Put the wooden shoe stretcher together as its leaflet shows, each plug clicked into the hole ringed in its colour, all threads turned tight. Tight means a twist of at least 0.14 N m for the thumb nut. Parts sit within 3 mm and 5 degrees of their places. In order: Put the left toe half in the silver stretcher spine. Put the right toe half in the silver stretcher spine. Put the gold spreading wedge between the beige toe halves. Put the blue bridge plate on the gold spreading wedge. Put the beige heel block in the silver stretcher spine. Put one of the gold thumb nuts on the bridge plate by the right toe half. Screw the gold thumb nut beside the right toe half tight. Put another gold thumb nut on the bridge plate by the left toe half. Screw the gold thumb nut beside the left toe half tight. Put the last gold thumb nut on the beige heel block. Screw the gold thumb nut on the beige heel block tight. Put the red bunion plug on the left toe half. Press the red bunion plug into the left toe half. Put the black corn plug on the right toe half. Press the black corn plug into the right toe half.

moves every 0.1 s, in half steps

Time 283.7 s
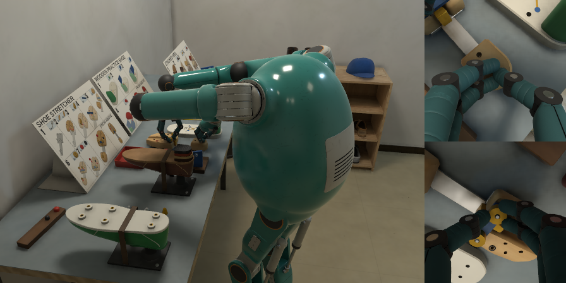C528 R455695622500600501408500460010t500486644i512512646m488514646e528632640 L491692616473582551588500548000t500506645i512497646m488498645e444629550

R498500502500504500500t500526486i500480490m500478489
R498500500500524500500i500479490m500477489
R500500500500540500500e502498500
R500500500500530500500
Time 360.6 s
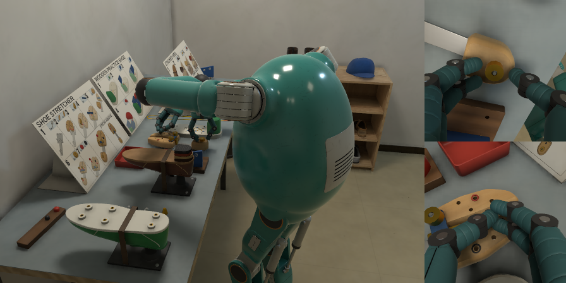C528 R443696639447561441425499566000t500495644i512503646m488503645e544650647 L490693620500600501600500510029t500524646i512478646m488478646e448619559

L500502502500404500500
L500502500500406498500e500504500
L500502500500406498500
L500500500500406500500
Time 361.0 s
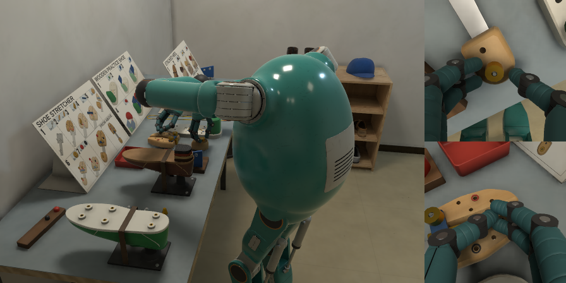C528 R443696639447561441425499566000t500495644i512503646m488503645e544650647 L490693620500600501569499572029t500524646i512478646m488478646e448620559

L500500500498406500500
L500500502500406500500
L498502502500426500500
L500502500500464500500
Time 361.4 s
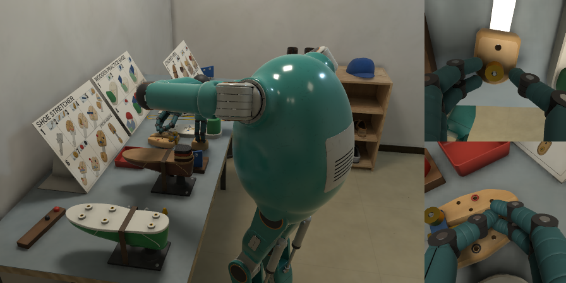C528 R443696639447561441425499566000t500495644i512503646m488503645e544650647 L490693620500600501521499598029t500524646i512478646m488478646e448622558

L500500500500490500500
L500500500
hold
Lt500495500i500505500m500504500
hold
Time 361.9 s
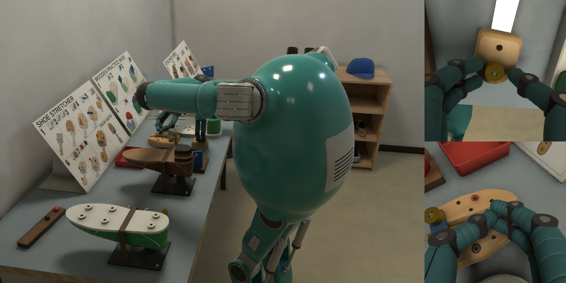C528 R443696639447561441425499566000t500495644i512503646m488503645e544650647 L490693620500600501516499599025t500522646i512480647m488479646e448623558

Lt500495500i500505500m500504500
Lt500495500i500505500m500504500
Lt500495500i500505500m500504500
Lt500499500i500505500m500504500
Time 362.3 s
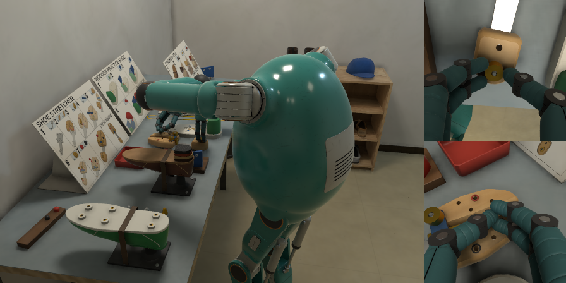C528 R443696639447561441425499566000t500495644i512503646m488503645e544650647 L490693620500600501516499599016t500517646i512485647m488484646e448623558

Li500501500m500504500
Lm500504500
Lm500505500
Lt500498499i500502499m500501500
Lt500487495i500510497m500507497
Lt500477489i500518493m500515493
Lt500473487i500521491m500519491
Lt500475487
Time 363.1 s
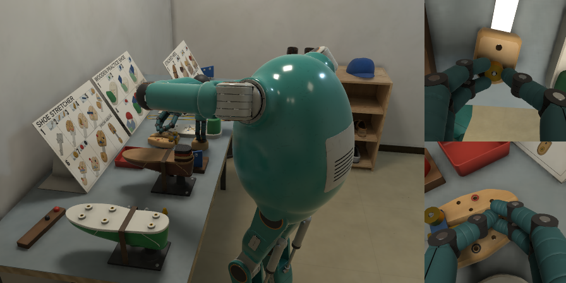C528 R443696639447561441425499566000t500495644i512503646m488503645e544650647 L490693620500600501517499599010t500515645i512487646m488489646e448623558

hold
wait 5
L500502500500524500500
L500502500500568500500i500521490
L500500500500574500500
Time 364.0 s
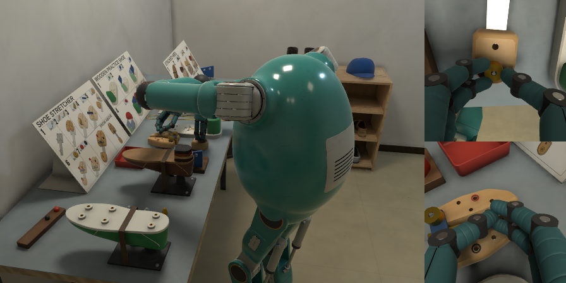C528 R443696639447561441425499566000t500495644i512503646m488503645e544650647 L490693620500600501538499592010t500514645i512486647m488489646e448622559

L500500500500542500500t500474486i500524488m500519490
Lt500474486i500526487m500519490
Li500522490
Lt500479488i500522490
Lt500482490i500519491m500514493
Lt500494497i500508496m500503497
Lt500509502i500494500m500490501
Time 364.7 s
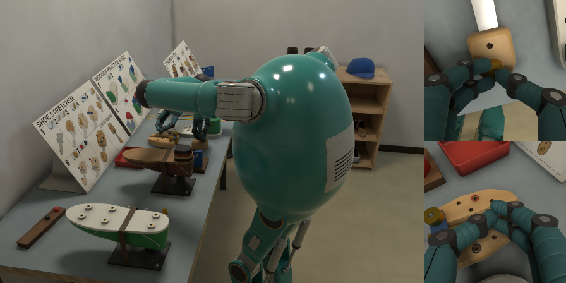C528 R443696639447561441425499566000t500495644i512503646m488503645e544650647 L490693620500600501554499584001t500509642i512488646m488492645e448621559

Lt500515504i500490501m500485502
Lt500518504i500489501m500483503
Lt500519505i500492501m500490502
R500506502 Lt500519505i500497501m500497501
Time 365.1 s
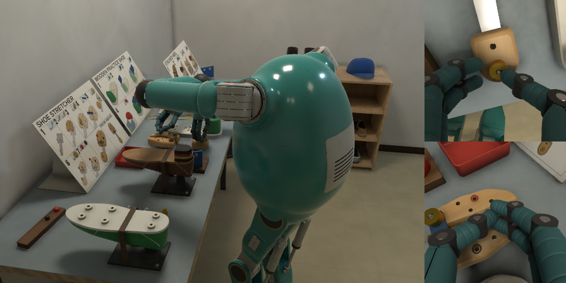C528 R443696638447561441425499566000t500495644i512503646m488503645e543650647 L490693620500600501555499584021t500516642i512477646m488477647e447621558

Lt500518505
Lt500510503i500501500m500501500
Lt500497500
Lt500493499
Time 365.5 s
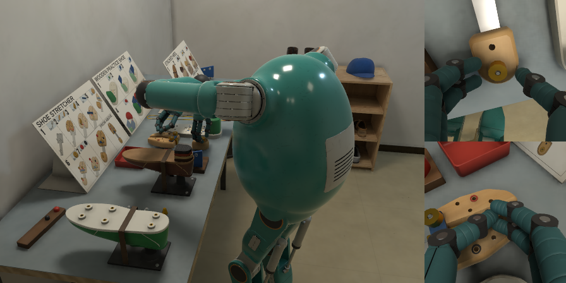C528 R443696639447561441425500566000t500495644i512503646m488503645e543650647 L490693620500600501555499584037t500531647i512477647m488477647e448621559

Lt500493499
L500500500500488500500t500496499
L498502500498464500500
L498502500498448500500
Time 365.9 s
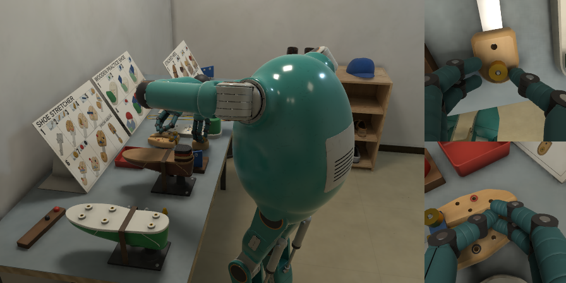C528 R443696639447561441425499566000t500495644i512503646m488503645e543650647 L490693620500600501544499590030t500524646i512477647m488477647e448622559

L498502502498444500500
L500502502498456500500
L500502500500478500500
hold
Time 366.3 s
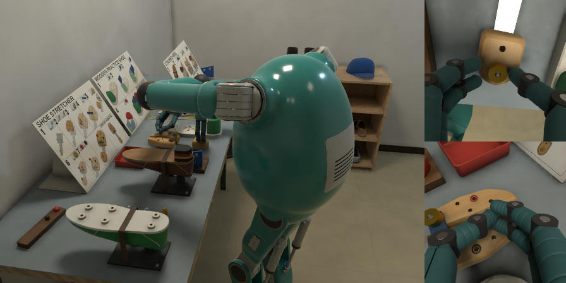C528 R443696639447561441425500566000t500495644i512503646m488503645e543650647 L490694620500600500515500599030t500524646i512477647m488477647e448623559

Rt500501500 L498500500500500500500
hold
L502500504t500494500i500505500m500506500
Rt500501499 L503500508
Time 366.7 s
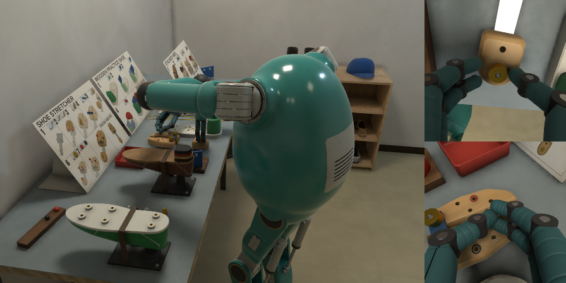C528 R443696639447561441425500566000t500495645i512503646m488503645e543650647 L490694620500600500515500599028t500523646i512478647m488478647e448623559

L503500508t500494500i500505500m500506500
Lt500494500i500505500m500506500
Lt500494500i500505500m500506500
Lt500499500i500505500m500506500
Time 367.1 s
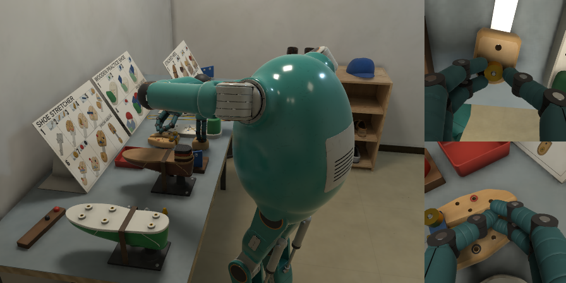C528 R443696639447561441425500566000t500494644i512503646m488502645e543650647 L490693621500600500515500599015t500517646i512484647m488485647e449623560

Lt500497499i500502499m500502499
Lt500486494i500509496m500509496
L500502500500524500500t500475487i500517492m500517491
L500502500500568500500t500468481i500523489m500523488
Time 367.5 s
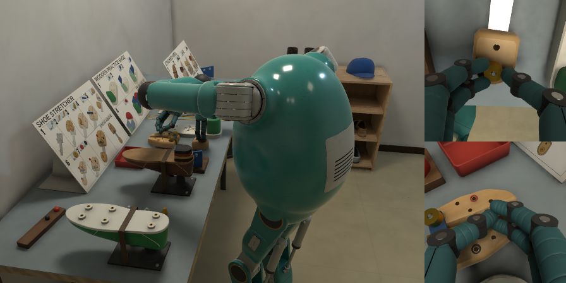C528 R443696639447561441425500566000t500494644i512503646m488502645e543650647 L490694621500600500528500596011t500514645i512485646m488488646e449623560

L500500500500574500500t500470482m500522489
L498498500500542500500t500472484i500523489
Li500524489m500519491
hold
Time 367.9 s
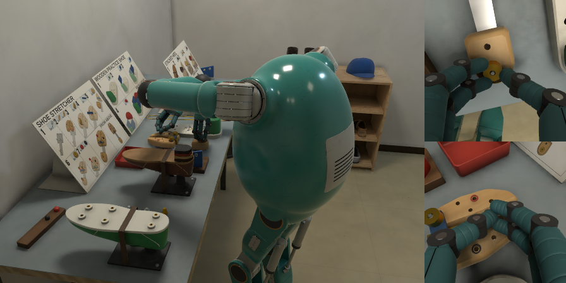C528 R443696639447561441425499566000t500494644i512503646m488503645e543650647 L491694621500600500553500585009t500513644i512485646m488489645e449622560

hold
L498498500500516500500
L498498500500532500500
L498498502500524500500
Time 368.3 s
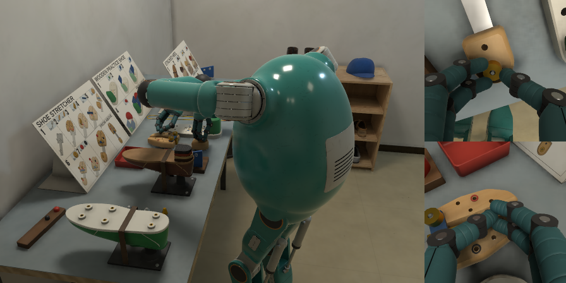C528 R443696639447561441425499566000t500494644i512503646m488503645e543650647 L491694621500600500564500577009t500513644i512484646m488490646e449621560

L496500502500510500500
Li500526488
hold
Lt500479490i500520492m500514494
Lt500493497i500507498m500505498
Lt500501500i500499500m500499500
Lt500502500i500498500m500498500
Lt500503500i500497500m500497500
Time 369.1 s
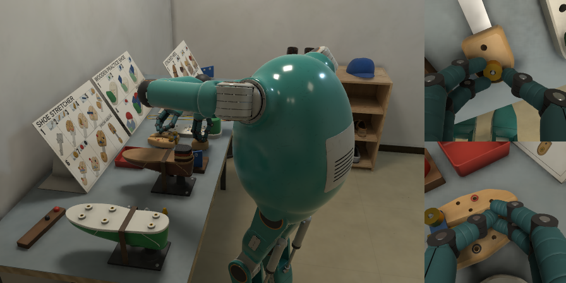C528 R443696639447561441425499566000t500494644i512503646m488503645e543650647 L491694621500600500566500575014t500516645i512482647m488488646e449621560

Lt500503500i500496500m500496500
Lt500507500i500494499m500490500
Lm500489500
Li500498500m500490500
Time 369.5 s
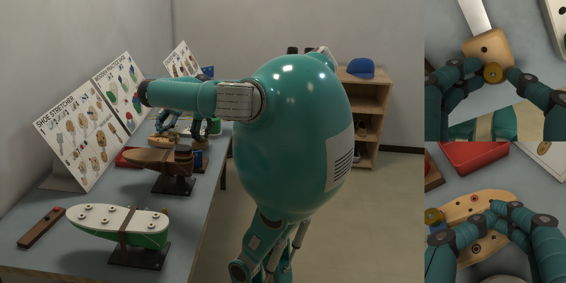C528 R443696639447561441425499566000t500494644i512503646m488503645e543650647 L490694621500600500566500575028t500522645i512477646m488478646e449621560

Rm500500501 Lm500497500
Li500501500
Li500501500
Lm500502501
hold
hold
Rt500502500
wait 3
Lt500497500i500504500m500505499
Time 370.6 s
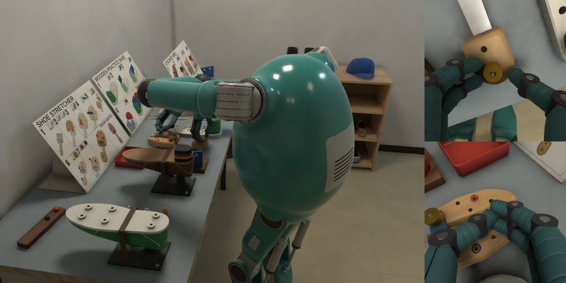C528 R443696639447561441425499566000t500495645i512503646m488502646e543650647 L490694621500600500566500575028t500523645i512477647m488478647e449621560

L500498500t500496500i500505500m500506499
Li500505500m500506500
Lt500496500i500505500m500505500
Lt500496500i500505500m500504500
